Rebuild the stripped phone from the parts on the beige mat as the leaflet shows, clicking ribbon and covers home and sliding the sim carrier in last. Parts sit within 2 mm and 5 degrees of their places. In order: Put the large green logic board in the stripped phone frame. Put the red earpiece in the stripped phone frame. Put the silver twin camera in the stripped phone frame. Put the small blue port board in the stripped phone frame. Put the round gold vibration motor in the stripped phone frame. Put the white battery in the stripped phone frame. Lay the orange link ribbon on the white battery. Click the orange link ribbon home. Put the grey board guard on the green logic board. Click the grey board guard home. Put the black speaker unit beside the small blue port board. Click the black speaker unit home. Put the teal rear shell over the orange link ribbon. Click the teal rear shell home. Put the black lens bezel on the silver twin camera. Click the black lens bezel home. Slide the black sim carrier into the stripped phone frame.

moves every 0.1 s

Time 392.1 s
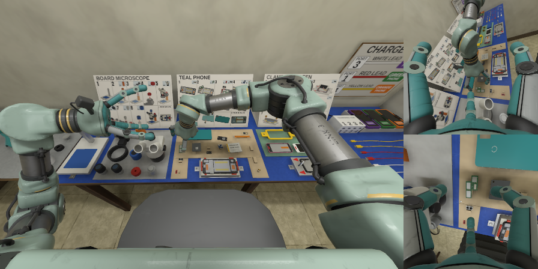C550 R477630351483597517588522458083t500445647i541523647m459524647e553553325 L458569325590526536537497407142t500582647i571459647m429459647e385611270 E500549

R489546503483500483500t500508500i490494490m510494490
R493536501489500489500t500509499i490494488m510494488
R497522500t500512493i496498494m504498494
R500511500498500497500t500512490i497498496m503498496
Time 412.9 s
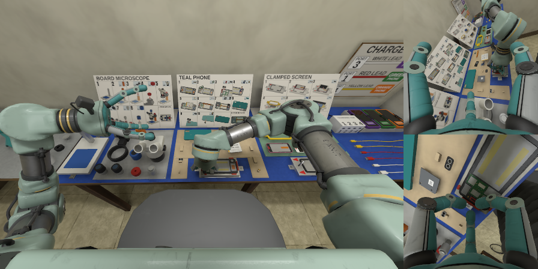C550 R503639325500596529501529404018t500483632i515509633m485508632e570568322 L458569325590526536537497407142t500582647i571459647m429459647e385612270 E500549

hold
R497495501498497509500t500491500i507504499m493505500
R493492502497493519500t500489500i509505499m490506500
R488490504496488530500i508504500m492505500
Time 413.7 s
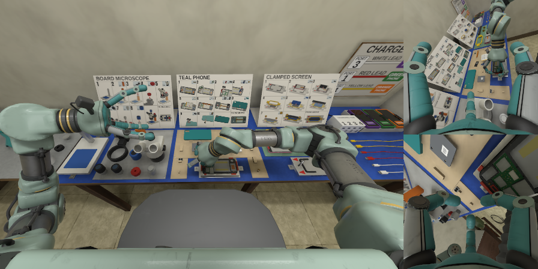C550 R492636328448583518514529405039t500472632i524514632m476514632e592583311 L458569325590526536537497407142t500582647i571459647m429459647e384612271 E500549

R455504513508472499500
R456508512504475481500
R461511510499479468500
R469513507495483461500
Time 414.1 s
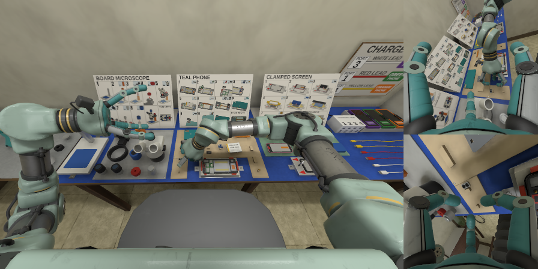C550 R479639331461592508544526414039t500472632i524514632m476514632e575577319 L458569325590526536537497407142t500582647i571459647m429459647e384611270 E500549

R475514505492486459500
R481516503491490463500
R486515502492493470500
R491511501495497481500
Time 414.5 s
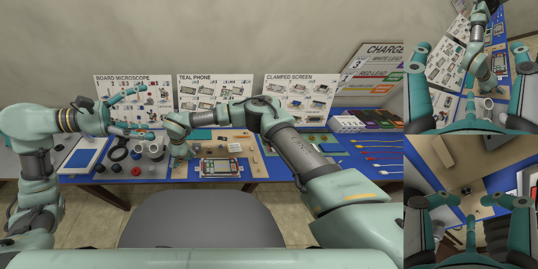C550 R474645333499600496559497419039t500472632i524514632m476514632e544565324 L458569325590526536537497407142t500582647i571459647m429459647e385611271 E500549

hold
R500501500499500497500
hold
hold
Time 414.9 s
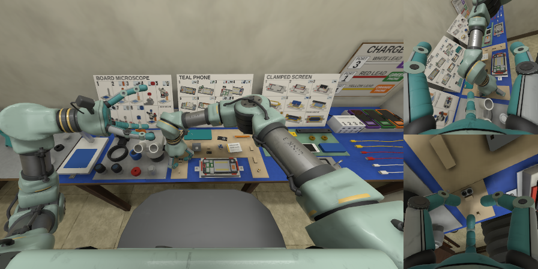C550 R473646333504600494559493419039t500472632i524514632m476514632e537565323 L458569325590526536537497407142t500582647i571459647m429459647e385611271 E500549

hold
R500504499500499500500
R500509499
R500512499
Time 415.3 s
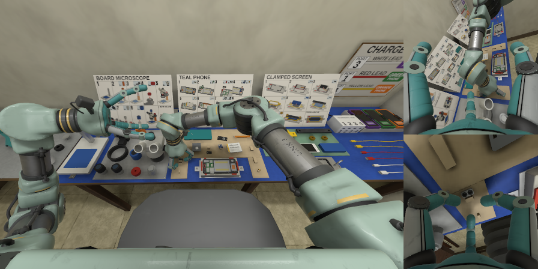C550 R473648333504600494559492420039t500472632i524514632m476514632e536566322 L458569325590525536537497407142t500582647i571459647m429459647e385611271 E500549

R501512499
R504509499
R507505499
R509501499
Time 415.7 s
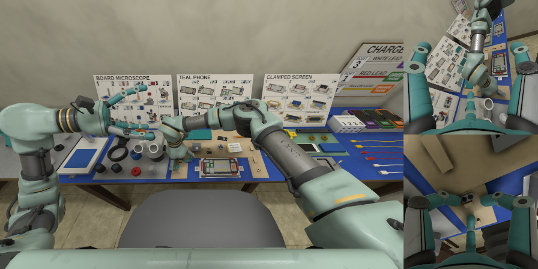C550 R474651333504600494560492420039t500472632i524514632m476514632e536568322 L458569325590526536537497407142t500582647i571459647m429459647e385611271 E500549

R510499499
R510499500
R511499500
R510499499
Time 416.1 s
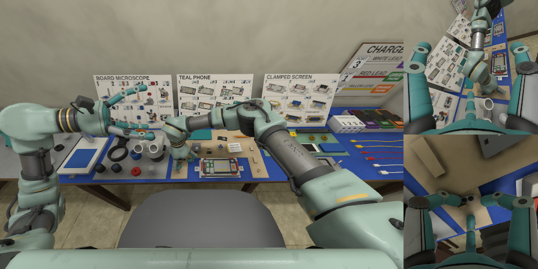C550 R477651333504600494560493420039t500472632i524514632m476514632e539568323 L458569325590526536537497407142t500582647i571459647m429459647e385611271 E500549

R510498499
hold
hold
hold
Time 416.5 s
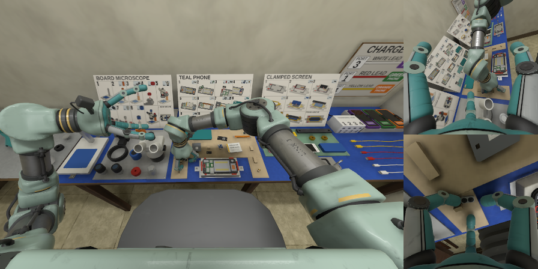C550 R479651333504600494560493420039t500472632i524514632m476514632e541568323 L458569325590526536537497407142t500582647i571459647m429459647e385611271 E500549

hold
R501497499t500505500i497498500m503498500
R501495499t500506500i496498500m504497500
R501488501501497500500i496498500
R501483503501492501500t500501499i497498498m503498498
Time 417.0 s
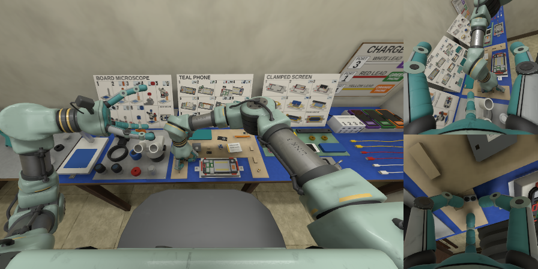C550 R479649333504600494561493421030t500478632i520512632m480512632e542567323 L458569325590526536537497407142t500582647i571459647m429459647e385611271 E500549

R500482507502482503500t500507496i489493493m511494493
R500485510503473504500t500500499i497498499m503498499
R500491511503470504500t500506498i491495496m509495496
R501495510503472504500t500497503i505503504m495503504
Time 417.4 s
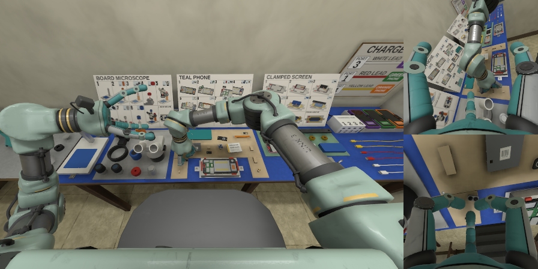C550 R479645337502600498580497440015t500482630i512507629m487507628e543562324 L458569325590526536537497407142t500582647i571459647m429459647e385611271 E500549

R501497507503481503500
hold
R501499501501496500500
hold
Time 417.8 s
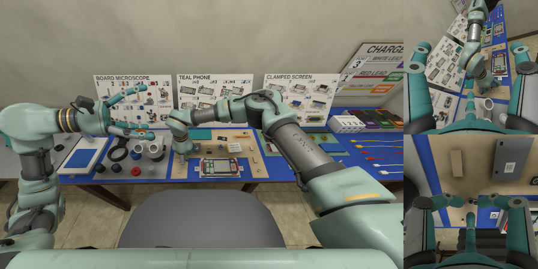C550 R479645338500600500587500451027t500478633i519511632m481511632e544561324 L458569325590526536537497407142t500582647i571459647m429459647e385611271 E500549

R501499499
hold
R502500498500504500500
R503502497500510501500
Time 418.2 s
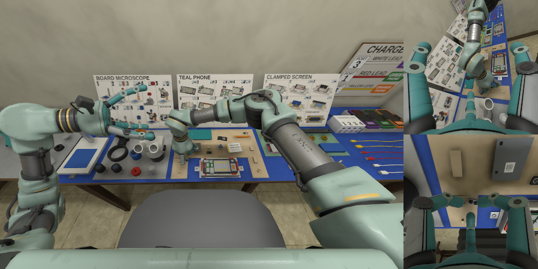C550 R479645338500600500586500449028t500478633i519511632m481511632e543561324 L458569325590526536537497407142t500582647i571459647m429459647e385611271 E500549

R504504497500517501500
R505505496500522500500
R505506496500522500500
R504508496500519500500
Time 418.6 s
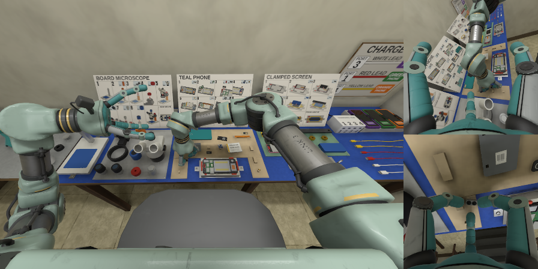C550 R480647337500600500573500431028t500478633i519511632m481511632e545564324 L458569325590526536537497407142t500582647i571459647m429459647e385611271 E500549

R503510497500513500500
R502511498500508500500
R501510499
hold
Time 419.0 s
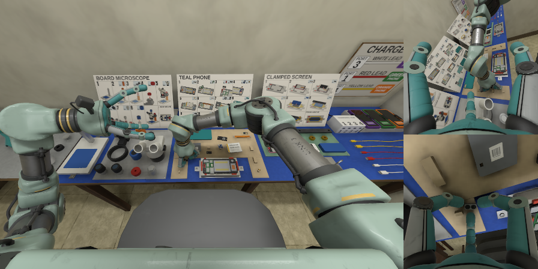C550 R480651337500600500566500425028t500478633i519511632m481511632e545567324 L458569325590526536537497407142t500582647i571459647m429459647e385611271 E500549

hold
hold
hold
Rt500505500i496498500m503498500
R501498499t500506500m504498500
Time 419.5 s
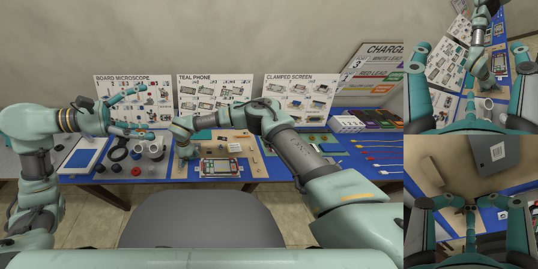C550 R480652337500600500566500425024t500481633i517510633m482510632e545567323 L458569325590526536537497407142t500582647i571459647m429459647e385611271 E500549

Rt500506500i496498500m504498500
Rt500504500i496497500m504498500
Rt500504500i496497500m504498500
Rt500504500i496497500m504498500
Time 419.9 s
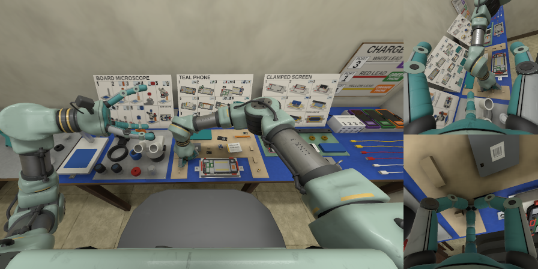C550 R480651337500600500566500425014t500486633i514507633m486508633e545567323 L458569325590526536537497407142t500582647i571459647m429459647e385611271 E500549

Rt500500499i499500499m501499499
R501498499t500502497i496498496m504498497
R503490498502499503500t500504496i493497494m506496495
R507480498506499507500i493497496
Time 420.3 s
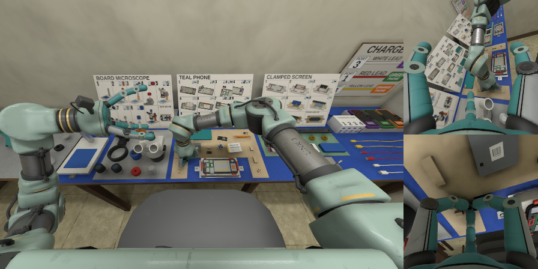C550 R481650337499600501566501425011t500488631i512505631m486507632e546567324 L458569325590526536537497407142t500582647i571459647m429459647e385611270 E500549

R514475497514497515500t500501499i495500498
R522476495522494523500
R532479491528489525500t500501500i496500498m506498497
R541481488528485523500m505499497
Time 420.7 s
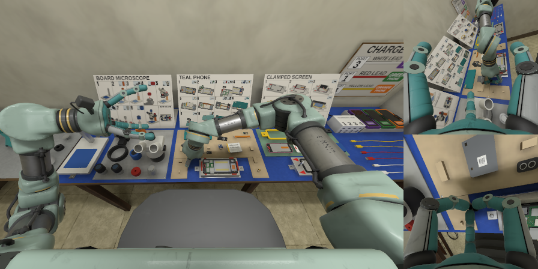C550 R487643337477594523568533434010t500488631i512505631m486507632e564565324 L458569325590526535537497407142t500582647i571459647m429459647e385611271 E500549

R544484486516483507500t500499500i498501499m503500498
R544488488501482490500i497501499m504499498
R537492493486484476500t500499500m503499498
R530497496476488470500m504499498
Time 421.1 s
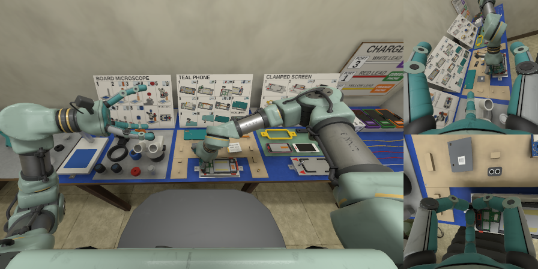C550 R500640334481596520582527449011t500487631i512505632m486507632e577558322 L458569325590526536537497407142t500582647i571459647m429459647e384611271 E500549

R519502497476492475500t500501500i496500498
R511506497482496483500t500502499i495499497m505498497
R506506497490498491500i494499497m506498497
Rt500502499i494498496m507497496
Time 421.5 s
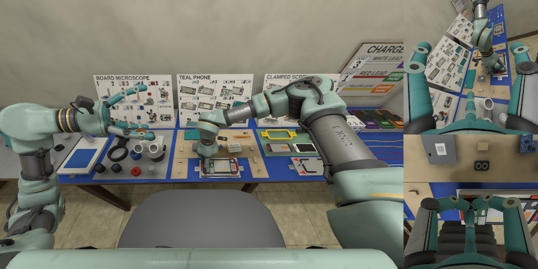C550 R505642332499600501587501451010t500489630i512505632m486506632e569552324 L458569325590526536537497407142t500582647i571459647m429459647e385611270 E500549

Rt500501500i496500498m505499497
hold
hold
R499500500500501500500
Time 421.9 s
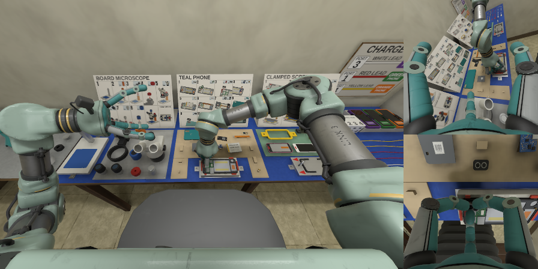C550 R505642332500600500587500451010t500489631i512505632m486507632e568552324 L458569325590526536537497407142t500582647i571459647m429459647e385611270 E500549

R498501501499503500500
R498503501m505498497
R499504501500503500500
hold
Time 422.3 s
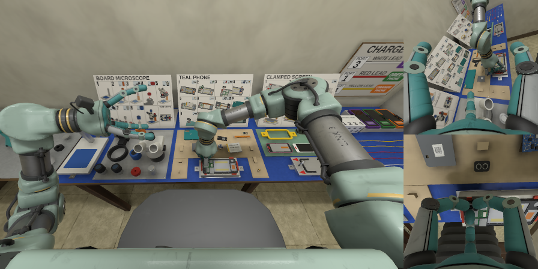C550 R505644333500600499585500448010t500489631i512505632m486507632e567553324 L458569325590526536537497407142t500582647i571459647m429459647e385611270 E500549

hold
hold
hold
Ri498500499m502499499
Rt500501500i499500500m501500500
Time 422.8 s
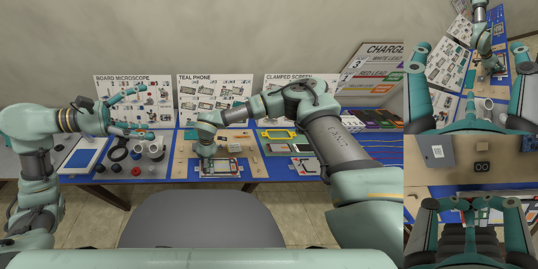C550 R504644333500600500585500448010t500489631i513505632m486507632e567553324 L458569325590526536537497407142t500582647i571459647m429459647e385611271 E500549

Rt500498500i501501500m499501500
Rt500497500i503502500m497502500
hold
Rt500498500i502501500
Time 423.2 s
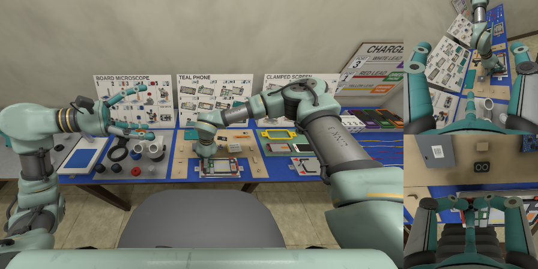C550 R505644333500600500585500447015t500486631i515506632m485507631e567553324 L458569325590526536537497407142t500582647i571459647m429459647e385611270 E500549

Rm498501501
hold
Rm498501501
hold
R501498499
R501497499
R501494499m498501501
R500491499m499500501
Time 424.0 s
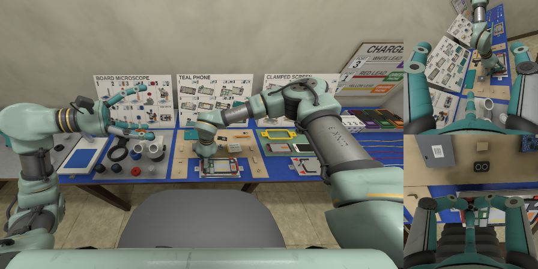C550 R505644333500600500585500447018t500485631i515507632m483509632e567553324 L458569325590526536537497407142t500582647i571459647m429459647e385611270 E500549

R500487499t500498501i500501500m502500500
R501484499
R501484499t500498501i500502501m502500500
hold
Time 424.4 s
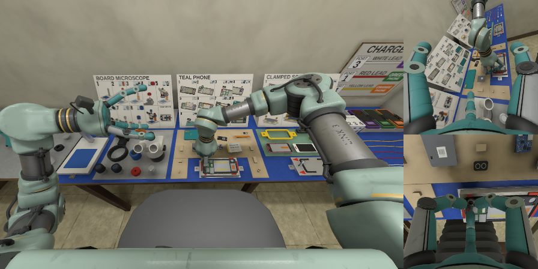C550 R505639333500600500585500447018t500483632i515508632m484509632e568550324 L458569325590526536537497407142t500582647i571459647m429459647e385611270 E500549

Rt500499501
hold
hold
R501500498500489500500t500497500i502501500m498501500
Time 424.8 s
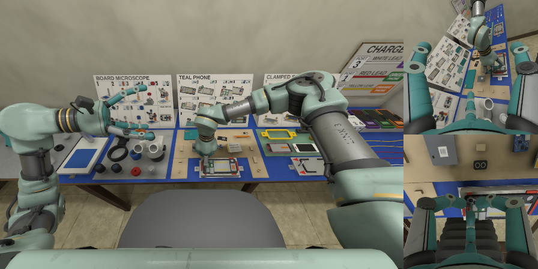C550 R504638333500600500585500448019t500482633i515509633m484509632e568549324 L458569325590526536537497407142t500582647i571459647m429459647e385611270 E500549

R502502497500478500500
R503503495500468500500t500498500
R503504494500463500500
R503503494500463500500
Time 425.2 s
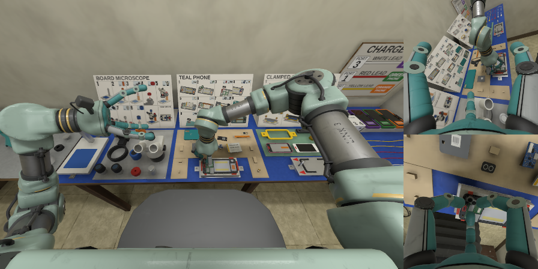C550 R505640332500600500598499479023t500480633i517510633m483510632e567548324 L458569325590526536537497407142t500582647i571459647m429459647e385611270 E500549

R503503495500467500500
R502502497500478501500
R502501498500488501500
hold
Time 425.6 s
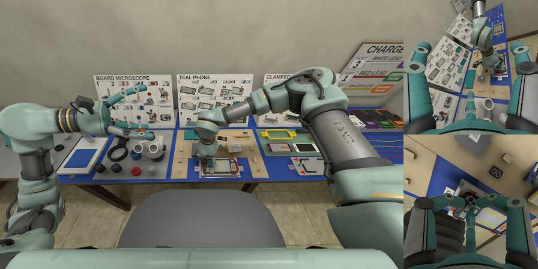C550 R505641331500600500600500503024t500480633i517510633m483510632e567547324 L458569325590526536537497407142t500582647i571459647m429459647e385611270 E500549

hold
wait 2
R500503498
R500508498
R500510498
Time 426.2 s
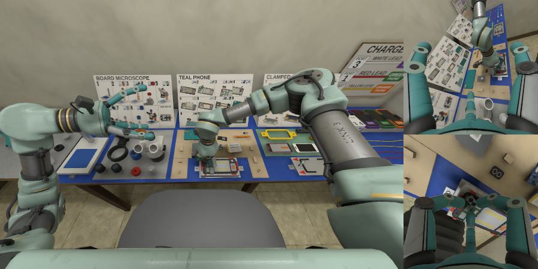C550 R505642331500600500600500504024t500480633i517510633m483510632e567548324 L458569325590526536537497407142t500582647i571459647m429459647e385611270 E500549

R501509499
R501505499
hold
hold
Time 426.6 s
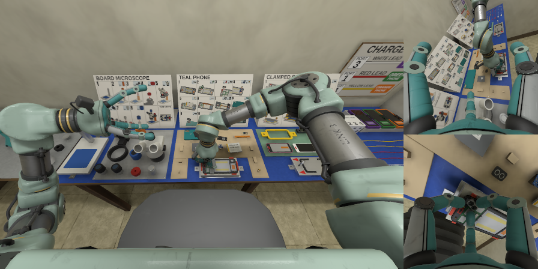C550 R505644331500600500600500504023t500480633i517510633m483510632e566550324 L458569325590526536537497407142t500582647i571459647m429459647e385611270 E500549

hold
Rt500506500i496498500m504498500
hold
Rt500505500i496498500m504498500
Rt500504500i496497500m504498500
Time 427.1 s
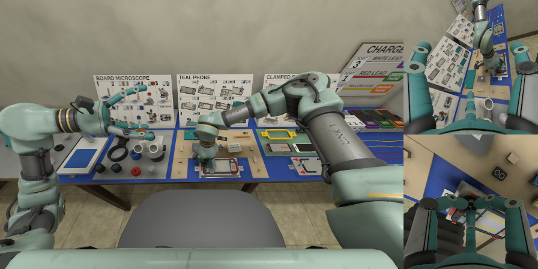C550 R505644331500600500600500504015t500485633i514508633m486508633e566550324 L458569325590526536537497407142t500582647i571459647m429459647e385611270 E500549

Rt500499500i501500500m504498500
R501500499t500500499i498499499m502499499
Rt500503497i495497496m504498496
Rt500504497i494497496m504498496
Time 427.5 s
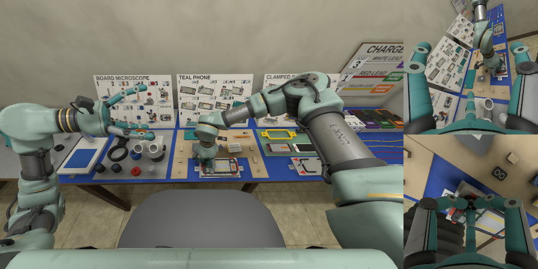C550 R505644331500600500600500504014t500485633i513507632m487507633e566550324 L458569325590526536537497407142t500582647i571459647m429459647e385611271 E500549

hold
Ri496498498
Rm505498497
Rt500504498i496498499m505497497
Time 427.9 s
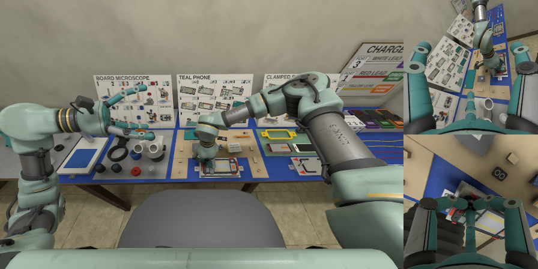C550 R505644331500600500600500504013t500485632i512507631m487507632e566550324 L458569325590526536537497407142t500582647i571459647m429459647e385611271 E500549

R501498499500499499500
R501496499500497499500m506497496
R501495499500493500500t500505497
R501495499500487500500t500503498i495498497
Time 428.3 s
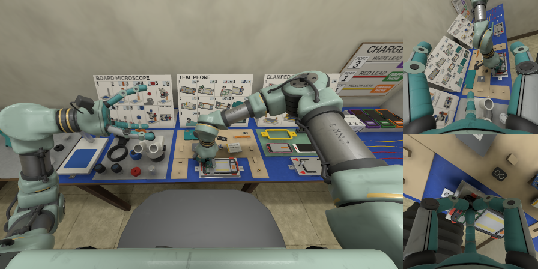C550 R505644331501600500600499507010t500488631i512506631m488506632e566550324 L458569325590526536537497407142t500582647i571459647m429459647e385611270 E500549

R501496499500483500500
R500497498500480500500m506498496
R500498498500479500500
R500499498500478500500
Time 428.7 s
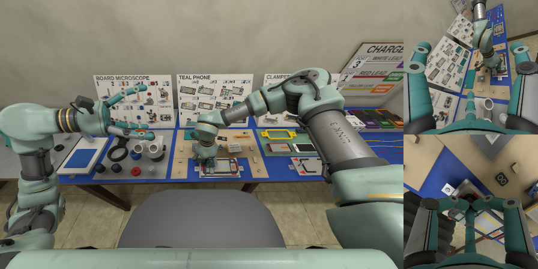C550 R505643331501600500596500527010t500488631i511506630m487506632e565548324 L458569325590526536537497407142t500582647i571459647m429459647e385611270 E500549

R501499498501479500500m507498495
R501499499500480501500
R501498499500484501500i495498498
hold
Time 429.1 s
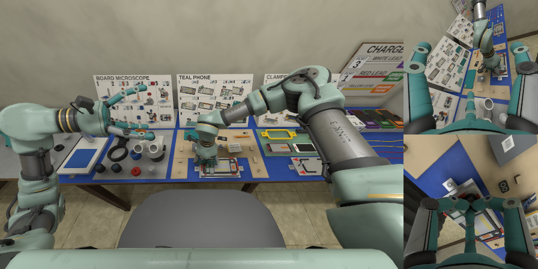C550 R505643331500600500588500547010t500488631i511506630m487506632e565547324 L458569325590526536537497407142t500582647i571459647m429459647e385611270 E500549

Rm508498495
Ri495499498
hold
hold
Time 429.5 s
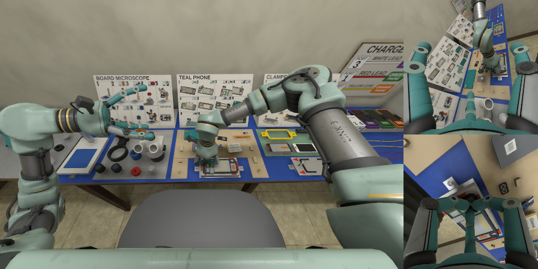C550 R505643331500600500586500551009t500488631i511506630m487506632e565546324 L458569325590526536537497407142t500582647i571459647m429459647e385611270 E500549

R500500499500505500500
R499500500500511500500m508498494
R499501500500516500500
R499501501500517500500
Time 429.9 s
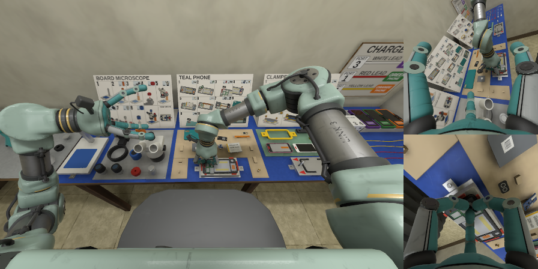C550 R505643331500600500590500543009t500488631i511506630m487506632e565547324 L458569325590526536537497407142t500582647i571459647m429459647e385611270 E500549

R499502500500514500500
R500502500501510500500
R500502499
R501501499500503500500
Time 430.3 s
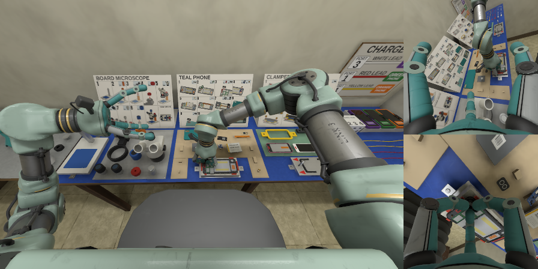C550 R505644331500600500595500531009t500488631i511506630m488506632e564549324 L458569325590526536537497407142t500582647i571459647m429459647e385611270 E500549

hold
Rt500501500i494499498
Rm509498494
hold
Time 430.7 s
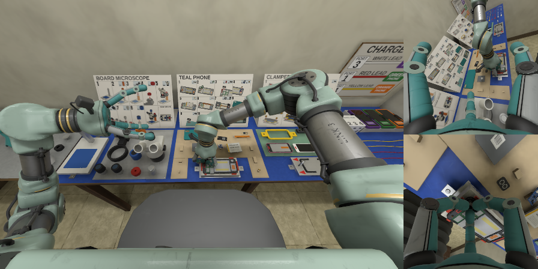C550 R505644331500600500596500529009t500488631i511506630m488505632e565549324 L458569325590526536537497407142t500582647i571459647m429459647e385611270 E500549

Ri497500499m505499497
Rt500500499i499500500m500499500
Rt500498500i501501500m499501500
Rt500497500i503501500m497502500
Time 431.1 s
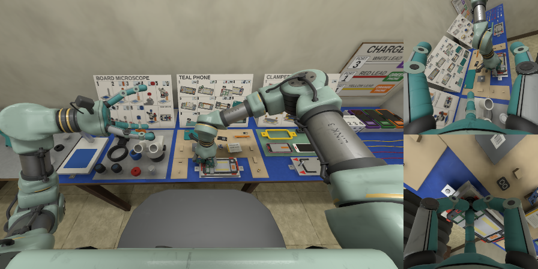C550 R505644331500600499596500529010t500488631i511507631m487505632e565549324 L458569325590526536537497407142t500582647i571459647m429459647e385611270 E500549

hold
hold
Rt500499500i499500500
Ri499500500
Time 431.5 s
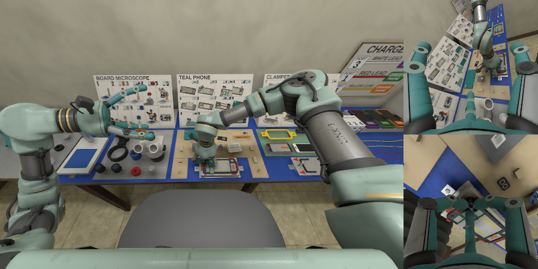C550 R505645331500600499596500529015t500485631i513507631m485507632e565549324 L458569325590526536537497407142t500582647i571459647m429459647e385611270 E500549

R500498499
R501497499
R501494499
R501491499t500499501i501501501m500501500
R501486499t500498501i502501501
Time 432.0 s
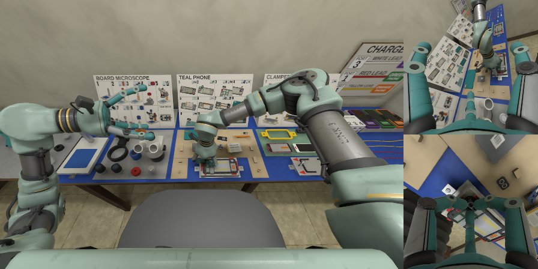C550 R505643331500600500596500530016t500484631i513508631m484507632e565548324 L458569325590526536537497407142t500582647i571459647m429459647e385611270 E500549

R501482499t500498501i502501501
R501483499i502501501m500501500
R501488499t500499501
hold
